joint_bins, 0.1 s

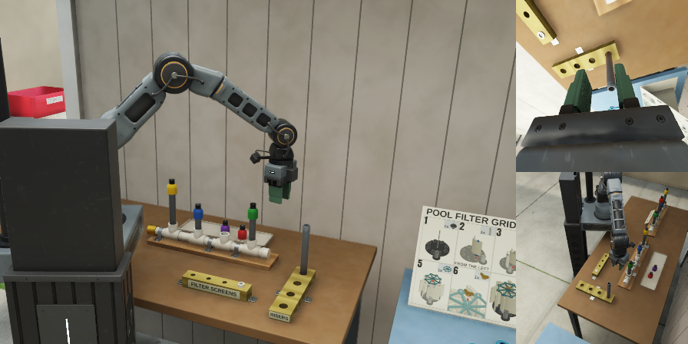R joints 80 37 89 0 55 45, 151 -503 251, 0 0 -100, 82 -57 0, 34. Torso joints 590. Base. Camera -1204 -368 774, 95 -5 -31, -4 -100 3

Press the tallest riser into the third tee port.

133 140 108 128 136 110 92 128 128 128 128
